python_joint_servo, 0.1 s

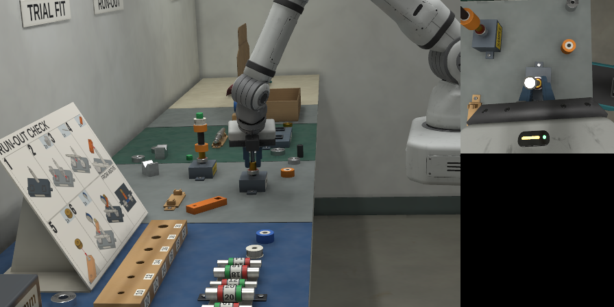R joints -24 42 111 -48 42 -40, 546 94 68, 14 -48 -86, -96 -27 -1, 17. Torso joints 515. Camera 87 1788 514, 28 -93 -23, -96 -28 -5
arm.servo_j([-0.418, 0.741, 1.937, -0.842, 0.735, -0.706])
arm.gripper.move(0.017)
torso.move(0.515)

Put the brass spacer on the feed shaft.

arm.servo_j([-0.418, 0.742, 1.938, -0.844, 0.733, -0.704])
arm.gripper.move(0.056)
